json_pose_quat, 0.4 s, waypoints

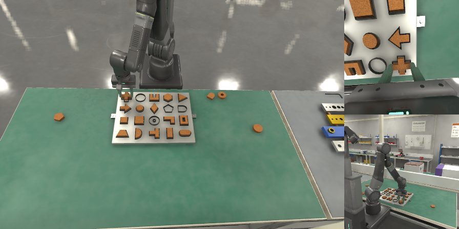R 287 -188 47, 0 0 -100, 0 -100 0, 47. Base. Camera 1004 -47 853, -59 9 -80, 6 100 7
{"arm": {"position": [0.287, -0.188, 0.047], "rotation": [0.001, 1.000, -0.001, 0.000], "gripper": 0.047}, "base": [0.000, 0.000, 0.000]}

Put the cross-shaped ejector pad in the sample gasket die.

{"arm": {"position": [0.287, -0.188, 0.041], "rotation": [-0.001, 1.000, -0.005, -0.004], "gripper": 0.062}, "base": [0.000, -0.001, 0.000]}
